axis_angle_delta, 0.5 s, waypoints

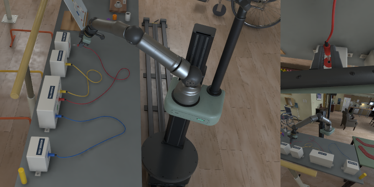R -140 -728 76, -5 -46 -89, 93 30 -21, 13. Base. Camera 1485 14 1523, -68 -13 -72, -29 95 10

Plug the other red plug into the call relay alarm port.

position: 0.2 -0.7 -0.3; rotation: -0.65 -0.34 -0.68 0.6; gripper: 0.0
base: 0.0 0.0 0.0
